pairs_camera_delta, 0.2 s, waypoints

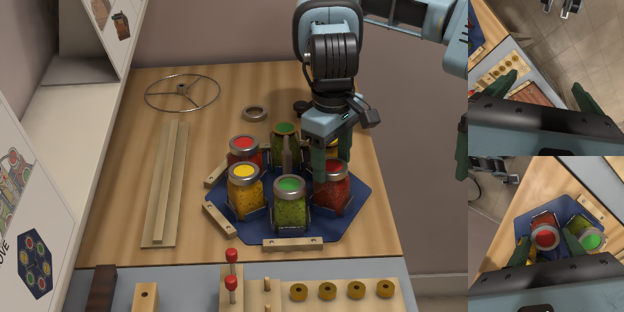R 167 15 1206, 6 82 57, -66 46 -59, 62. L 338 42 874, 6 82 57, 67 39 -64, 110. Base. Camera 805, -6 -82 -57

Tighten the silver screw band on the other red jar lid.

R: position x=+1 y=-1 z=+1 rotation rx=-1.9 ry=-23.8 rz=-16.5 | L: position x=+0 y=+0 z=+0 | base forward=+0 left=+0 turn_left=+0.0
